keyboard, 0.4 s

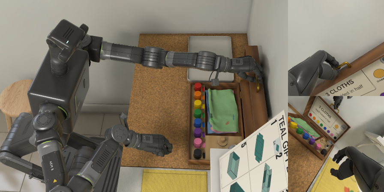R -36 1287 784, 31 95 -2, 95 -30 5, 25, tips 15 27 125, 24 66 126, 6 67 125, -10 40 66, -22 39 60. L 354 1133 996, 62 78 -5, -78 62 7, 0, tips 15 -41 124, 23 -51 125, 6 -50 124, -10 -43 56, -22 -42 51. Base. Camera 1433, -6 77 64, 100 8 0

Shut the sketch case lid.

L> a28 r1 w3 l1
